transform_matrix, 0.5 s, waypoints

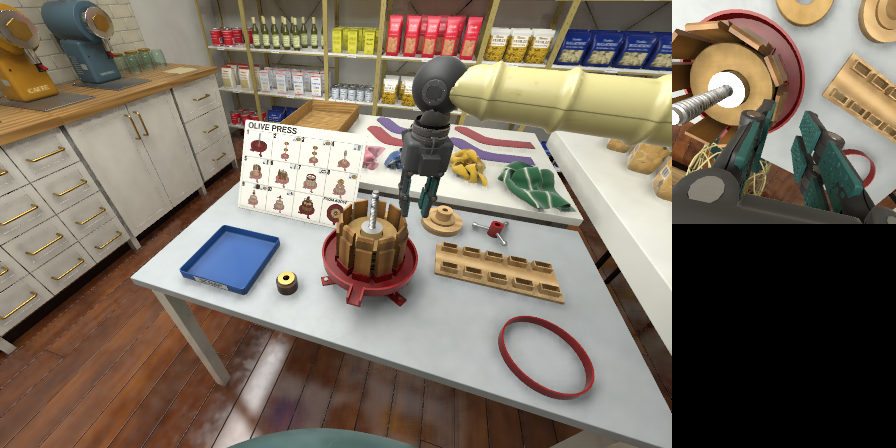R 638 -60 1005, -1 0 -100, 14 -99 0, 30. Head 11 40. Camera 134 16 1354, 75 14 -64, 19 -98 0
matrix: 0.990 0.139 -0.012 0.638 0.139 -0.990 -0.004 -0.060 -0.012 0.002 -1.000 1.005; gripper: 0.030
head: 0.186 0.698

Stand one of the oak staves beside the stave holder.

matrix: 0.982 0.191 -0.002 0.644 0.191 -0.982 -0.001 -0.046 -0.002 0.001 -1.000 0.988; gripper: 0.032
head: 0.189 0.696
